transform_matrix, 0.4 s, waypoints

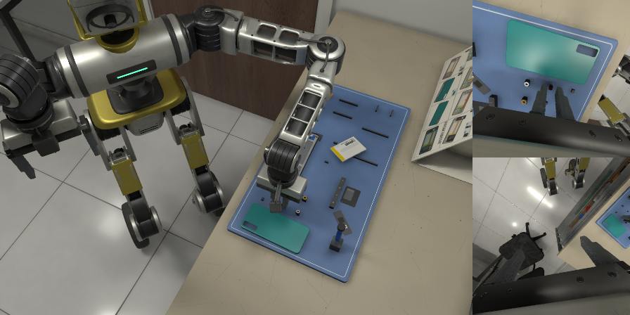R 359 -183 381, 0 0 -100, 0 100 0, 110. L 450 232 44, 0 1 -100, -77 -64 0, 17. Base. Camera 910 -45 1059, -52 19 -83, 40 92 -4
right matrix: -1.000 0.000 0.002 0.359 0.000 1.000 -0.002 -0.183 -0.002 -0.002 -1.000 0.381; gripper: 0.110
left matrix: 0.641 -0.768 -0.003 0.450 -0.767 -0.641 0.005 0.232 -0.006 -0.001 -1.000 0.044; gripper: 0.017
base: 0.000 0.000 0.000

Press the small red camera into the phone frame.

left matrix: 0.680 -0.733 -0.003 0.451 -0.733 -0.680 0.005 0.231 -0.006 -0.001 -1.000 0.036
